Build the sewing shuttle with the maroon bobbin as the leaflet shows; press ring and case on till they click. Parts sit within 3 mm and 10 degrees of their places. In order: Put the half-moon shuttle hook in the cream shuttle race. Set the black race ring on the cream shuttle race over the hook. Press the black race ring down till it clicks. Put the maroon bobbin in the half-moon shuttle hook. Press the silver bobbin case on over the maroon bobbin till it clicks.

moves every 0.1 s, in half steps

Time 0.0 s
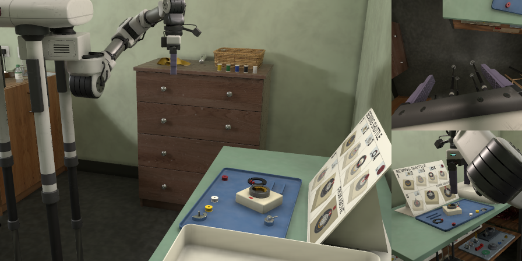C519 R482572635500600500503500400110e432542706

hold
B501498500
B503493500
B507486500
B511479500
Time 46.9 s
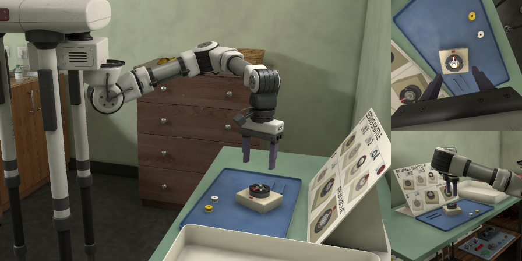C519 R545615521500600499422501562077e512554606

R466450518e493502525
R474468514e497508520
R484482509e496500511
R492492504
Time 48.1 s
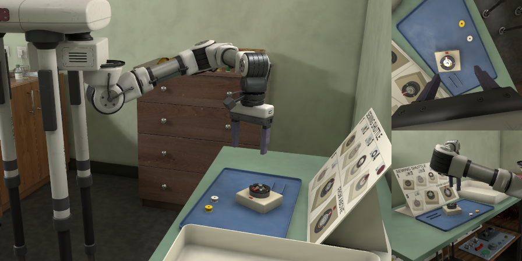C519 R540607524500600499422500562080e510554611

done
